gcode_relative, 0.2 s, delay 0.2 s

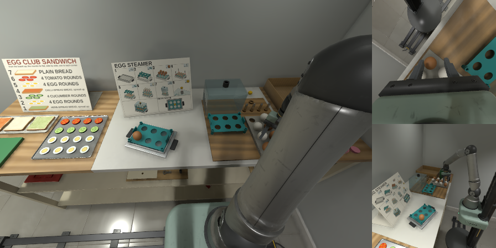R 352 -233 103, -15 15 -98, 72 70 0, 51. Base. Head -2 49. Camera 10 146 626, 65 -3 -76, -4 -100 0

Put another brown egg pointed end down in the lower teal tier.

G91 G1 X-0.3 Y-0.5 Z-0.8 A-0.3 B0.1 C0.0 S51.3
